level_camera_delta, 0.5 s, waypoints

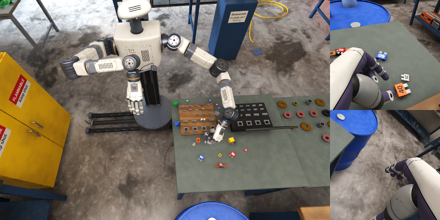R -159 799 509, 0 100 0, 5 0 -100, 96, tips 15 -12 123, 21 106 124, 4 106 125, -13 107 122, -28 104 102. L 212 1088 418, -64 77 3, 5 0 100, 10, tips 15 -29 124, 15 -64 125, 6 -44 74, -10 -40 66, -21 -39 60. Base. Camera 2019, -3 86 50, 100 4 0

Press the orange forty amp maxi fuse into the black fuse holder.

R500500500 L478516502500500501501i500499500m500500499r500500500l500500500 B500501500
